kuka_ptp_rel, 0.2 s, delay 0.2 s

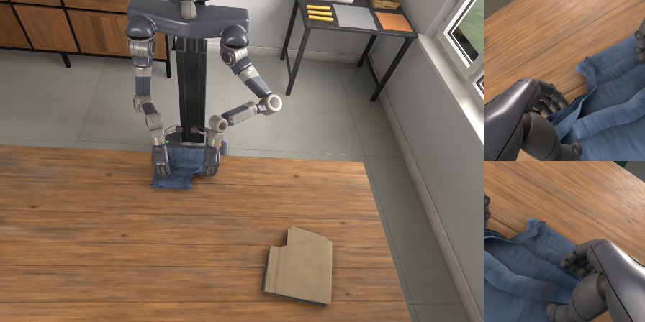R joints 8 20 -28 97 8 -80 25, 509 -67 796, -7 19 -98, 100 3 -7, 56, tips 15 11 124, 21 82 125, 4 82 125, -12 82 121, -28 85 109. L joints 46 56 -94 100 33 -65 63, 502 98 795, -7 -19 -98, -100 0 7, 56, tips 15 -11 124, 21 -82 125, 4 -82 125, -12 -83 122, -28 -85 110. Torso joints 530. Base. Camera 1350 113 2044, -58 11 -81, 3 99 12

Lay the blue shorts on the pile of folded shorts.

R: PTP_REL {A1 0.35, A2 -1.40, A3 -0.16, A4 0.30, A5 -1.39, A6 3.76, A7 -0.61}
R: GRIP(55.7)
L: PTP_REL {A1 0.31, A2 -1.18, A3 -0.85, A4 0.02, A5 -4.42, A6 1.67, A7 1.18}
L: GRIP(56.0)
